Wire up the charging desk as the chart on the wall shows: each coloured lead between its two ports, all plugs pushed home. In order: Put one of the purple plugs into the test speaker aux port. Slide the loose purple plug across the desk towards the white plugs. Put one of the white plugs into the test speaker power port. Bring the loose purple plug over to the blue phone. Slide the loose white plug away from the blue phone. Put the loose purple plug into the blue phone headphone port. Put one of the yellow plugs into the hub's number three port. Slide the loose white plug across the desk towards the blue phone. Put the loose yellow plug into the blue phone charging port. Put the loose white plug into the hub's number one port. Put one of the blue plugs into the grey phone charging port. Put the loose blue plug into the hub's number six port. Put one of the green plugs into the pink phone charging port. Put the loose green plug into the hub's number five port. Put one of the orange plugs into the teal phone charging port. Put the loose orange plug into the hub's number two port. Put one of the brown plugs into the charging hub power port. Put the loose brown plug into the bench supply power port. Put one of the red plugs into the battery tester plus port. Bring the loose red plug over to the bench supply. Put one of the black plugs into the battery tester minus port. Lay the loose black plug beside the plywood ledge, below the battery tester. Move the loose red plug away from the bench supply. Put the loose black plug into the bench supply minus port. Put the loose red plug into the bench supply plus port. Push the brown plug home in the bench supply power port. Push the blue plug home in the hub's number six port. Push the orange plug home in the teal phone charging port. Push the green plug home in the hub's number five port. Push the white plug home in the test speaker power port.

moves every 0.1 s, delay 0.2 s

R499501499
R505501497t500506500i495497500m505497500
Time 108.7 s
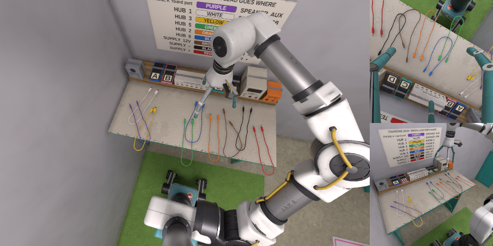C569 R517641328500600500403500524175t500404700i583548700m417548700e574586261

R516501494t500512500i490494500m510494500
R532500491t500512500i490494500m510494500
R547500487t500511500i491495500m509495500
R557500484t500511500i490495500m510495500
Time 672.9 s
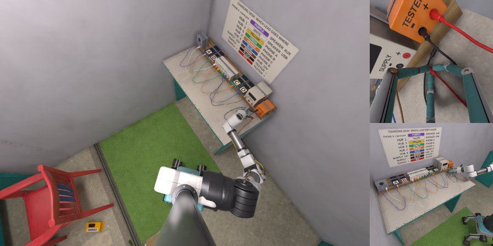C569 R616786390556561556457579456008t500490698i510503698m490503698e589735261

R497496497
R494495494
R490494490m504500499
R488493487
R489492490
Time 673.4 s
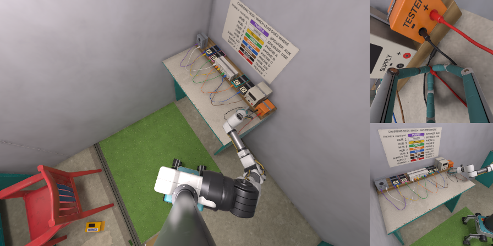C569 R615785388556561556457579456008t500491698i510504699m490503699e589735259

R493493494
hold
hold
hold
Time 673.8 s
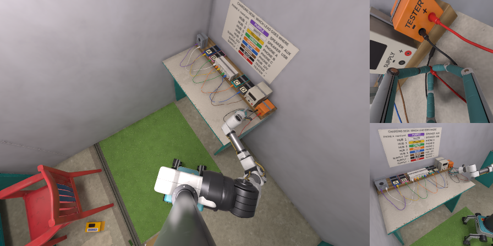C569 R612782385556561556457579456008t500491698i510504699m490504699e590736257

R498494498
R497489497
hold
R498494498
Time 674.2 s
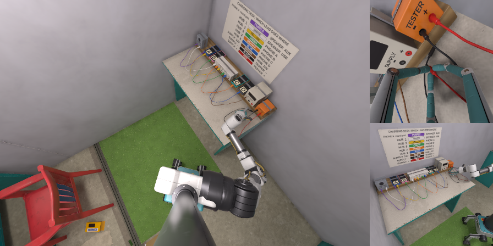C569 R612781385556561556457579456008t500491698i510504699m490504699e590736257

hold
R499499499500500501500
R499500499
hold
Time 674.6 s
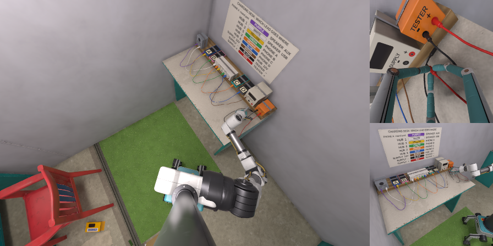C569 R611779385556561556457579456008t500491698i510504699m490504699e590735257

hold
hold
R497502497498500503500
R494504494496500505500
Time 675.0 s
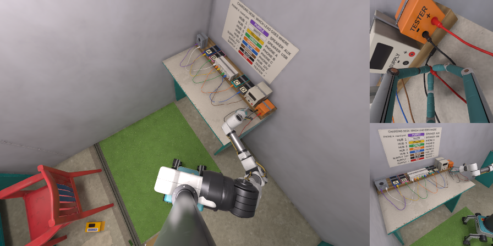C569 R611779385555562556456579456008t500491698i510504699m490504699e590735256

R491505490496500505500
R488505489
R490504491
R494502495
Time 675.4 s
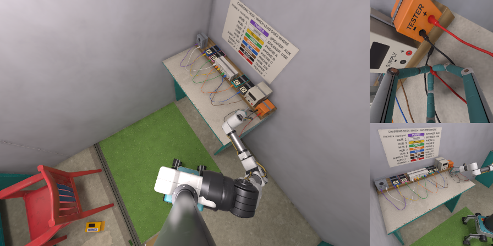C569 R610781383552566554453575454008t500491698i510504699m490504699e591735256

hold
hold
hold
hold
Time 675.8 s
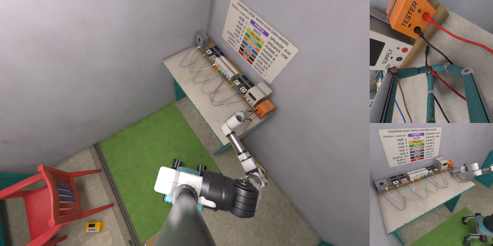C569 R608781381552567554452574453008t500491698i510504699m490504699e591736255

hold
R500501500494499505500
R501502501488499511500
R502500502484499515500
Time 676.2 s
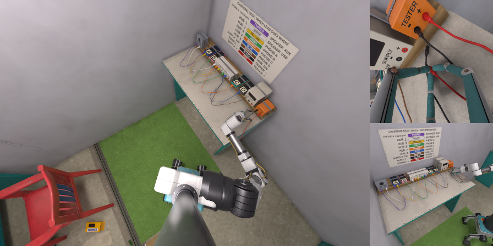C569 R608781381552567553452574453008t500491698i510504699m490504699e591735255

R501500503483499517500
R501499502482499517500
R500498501483500516500
R497498499487500512500
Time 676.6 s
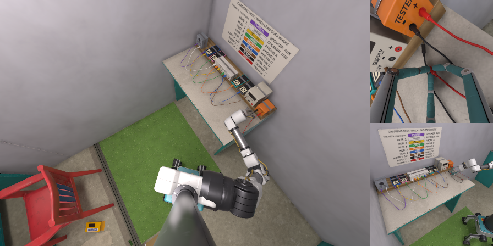C569 R608783381539582541442557441008t500491698i510504699m490504699e593731263

R494498496492500508500
R490499491
R490499489500500501500
R490500488505500495500
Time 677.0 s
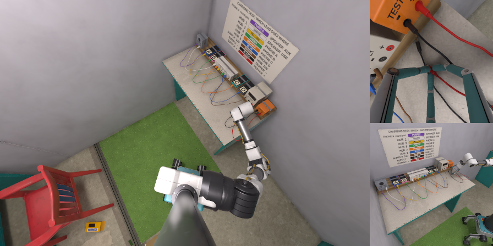C569 R606783379527592529436540434008t500491698i510504699m490504699e594728269

R490500489511500489500
R490500491515500485500
R491499492516500484500
R494499495512500488500
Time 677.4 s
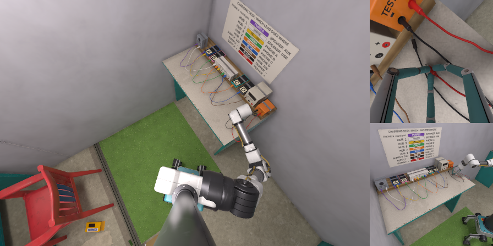C569 R604783376533588535439548437008t500491698i510504699m490504699e594731261

hold
hold
hold
hold
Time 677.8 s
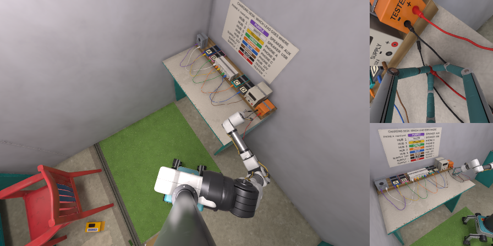C569 R603781376543578545446563444008t500491698i510504699m490504699e593733256

hold
hold
R498500499
hold
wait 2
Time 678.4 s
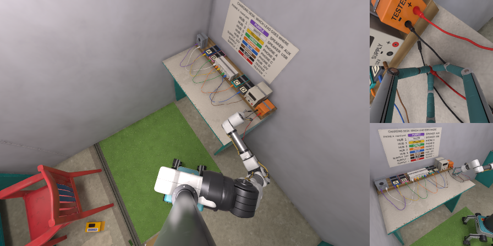C569 R603782376544578545446563444008t500491698i510504699m490504699e593734256

R498491499e502499498
R498481499
R499467499501498500500
R500457499501495499500
